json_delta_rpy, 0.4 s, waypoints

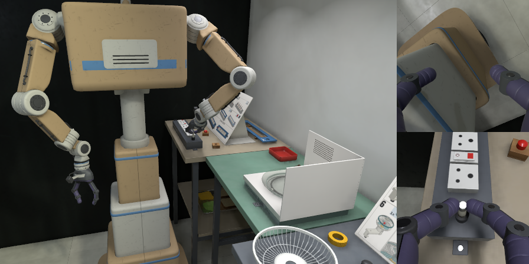R 173 -316 949, 76 1 -65, 0 -100 0, 5, tips 0 -11 146, 0 10 146. L -57 225 757, -17 -2 -98, 53 84 -11, 58, tips 0 38 146, 0 -37 147. Base. Camera -1195 49 1454, 91 -26 -34, -27 -96 1

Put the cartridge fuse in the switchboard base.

{"right": {"position": {"x": -0.1, "y": 0.7, "z": -15.7}, "rotation": {"roll": 0.1, "pitch": 0.1, "yaw": 0.0}, "grip": 0.00, "thumb": {"thumb_x": 0.0, "thumb_y": 7.0, "thumb_z": -2.9}, "index": {"index_x": 0.0, "index_y": -12.4, "index_z": -5.5}}, "left": {"grip": 0.47, "thumb": {"thumb_x": 0.0, "thumb_y": 0.6, "thumb_z": -0.5}, "index": {"index_x": 0.0, "index_y": -1.1, "index_z": 0.0}}}
